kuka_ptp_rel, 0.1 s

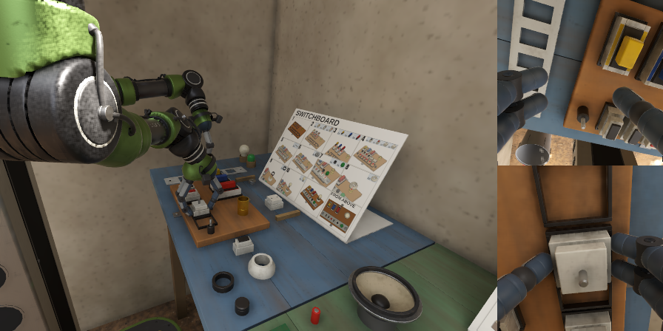R joints -56 -17 98 -36 -65 -108, 288 -11 860, -4 0 -100, -100 8 4, 43, tips 0 -29 144, 12 31 146, -12 31 146. L joints 10 -13 107 40 -95 90, 382 200 937, 0 0 -100, 11 -99 0, 51, tips 0 35 145, 12 -33 147, -12 -33 147. Torso joints 806. Base. Camera 73 -599 1226, 49 79 -36, 85 -52 3

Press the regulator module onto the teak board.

R: GRIP(48.1)
L: GRIP(51.1)
